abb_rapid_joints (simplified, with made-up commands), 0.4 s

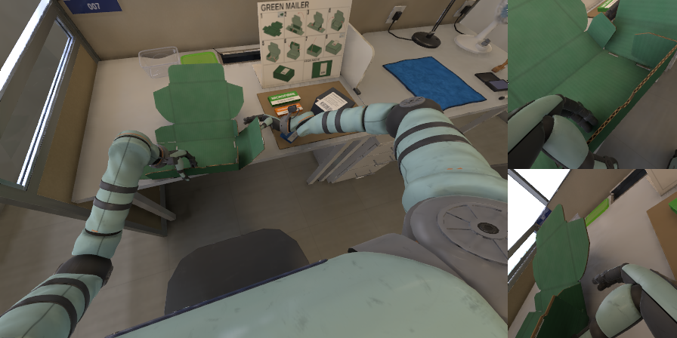R joints 68 58 -96 76 28 38 132, 562 -152 58, -12 99 -8, 92 8 -38, 81, tips 12 -12 103, 19 90 104, 3 90 105. L joints 31 21 -19 106 78 -112 62, 444 89 23, -41 -22 -88, -87 37 31, 46, tips 13 -8 104, 18 -67 105, 4 -65 103. Torso joints 202. Base. Head -16 53. Camera 150 -23 553, 42 -17 -89, -28 -96 5
T_ROB_R: MoveAbsJ [67.7,58.2,-95.9,76.5,27.5,38.3,131.8], v10, fine, tool0;
T_ROB_R: g_MoveTo 80.6;
T_ROB_R: Set_thumb [11.6,-11.8,102.7];
T_ROB_R: Set_index [18.5,89.7,104.0];
T_ROB_R: Set_middle [3.4,89.8,105.5];
T_ROB_L: MoveAbsJ [30.7,21.0,-19.5,106.2,77.8,-111.8,62.3], v10, fine, tool0;
T_ROB_L: g_MoveTo 46.0;
T_ROB_L: Set_thumb [13.2,-7.7,104.4];
T_ROB_L: Set_index [18.0,-67.3,105.2];
T_ROB_L: Set_middle [4.3,-65.2,103.2];
Set_torso [202.2];
Set_base [0.0,0.0,0.0];
Set_head [-16.3,53.4];

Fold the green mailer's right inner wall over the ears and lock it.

T_ROB_R: MoveAbsJ [81.8,47.4,-112.4,65.9,21.5,42.4,157.0], v200, fine, tool0;
T_ROB_R: Set_thumb [13.6,-9.8,103.7];
T_ROB_R: Set_index [17.5,89.2,104.2];
T_ROB_R: Set_middle [3.3,89.3,105.4];
T_ROB_L: MoveAbsJ [30.4,20.9,-19.6,105.5,77.9,-111.7,62.0], v10, fine, tool0;
T_ROB_L: g_MoveTo 46.9;
T_ROB_L: Set_thumb [13.2,-9.7,104.5];
T_ROB_L: Set_index [17.9,-66.8,105.2];
T_ROB_L: Set_middle [3.1,-69.4,105.0];
Set_base [0.1,0.1,0.0];
